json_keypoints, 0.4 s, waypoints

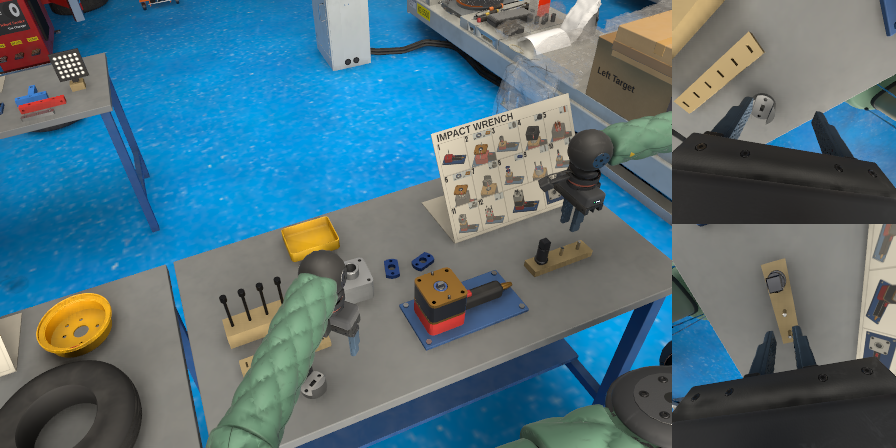R 564 -230 134, 0 0 -100, 98 -19 0, 24. L 609 407 116, 0 -1 -100, -85 -52 1, 82. Camera 3 675 1035, 66 -33 -67, -52 -85 -9
{"right": {"points": [563.5, -229.5, 253.8, 542.5, -225.6, 133.7, 585.3, -233.9, 133.8]}, "left": {"points": [609.7, 408.2, 236.3, 565.9, 380.7, 116.7, 652.5, 433.9, 115.9]}}

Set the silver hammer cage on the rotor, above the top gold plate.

{"right": {"points": [563.6, -229.6, 254.1, 542.7, -225.6, 134.1, 585.5, -233.9, 134.2]}, "left": {"points": [612.8, 469.6, 189.0, 566.1, 451.9, 69.3, 658.3, 487.0, 68.8]}}
